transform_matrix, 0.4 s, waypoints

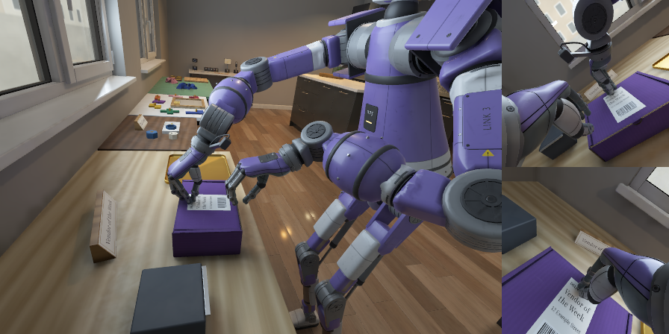R 545 22 88, -15 7 -99, 98 13 -14, 0, tips 13 37 124, 21 46 124, 4 47 123, -12 50 121. L 423 107 145, 31 -2 -95, -95 6 -31, 16, tips 15 -31 125, 21 -62 126, 4 -63 126, -12 -63 122. Camera 535 592 461, -23 -87 -43, -97 21 10
right matrix: -0.118 0.982 -0.148 0.545 0.989 0.129 0.068 0.022 0.086 -0.138 -0.987 0.088; gripper: 0.000; thumb: 0.013 0.037 0.124; index: 0.021 0.046 0.124; middle: 0.004 0.047 0.123; ring: -0.012 0.050 0.121
left matrix: -0.059 -0.948 0.312 0.423 -0.998 0.056 -0.020 0.107 0.002 -0.313 -0.950 0.145; gripper: 0.016; thumb: 0.015 -0.031 0.125; index: 0.021 -0.062 0.126; middle: 0.004 -0.063 0.126; ring: -0.012 -0.063 0.122

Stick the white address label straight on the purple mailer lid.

right matrix: -0.114 0.983 -0.147 0.533 0.990 0.125 0.070 0.022 0.087 -0.137 -0.987 0.087; thumb: 0.013 0.041 0.122; index: 0.022 0.052 0.125; middle: 0.004 0.049 0.125; ring: -0.012 0.052 0.122
left matrix: -0.059 -0.962 0.266 0.443 -0.998 0.056 -0.016 0.188 0.001 -0.267 -0.964 0.180; index: 0.021 -0.063 0.126; middle: 0.004 -0.063 0.125
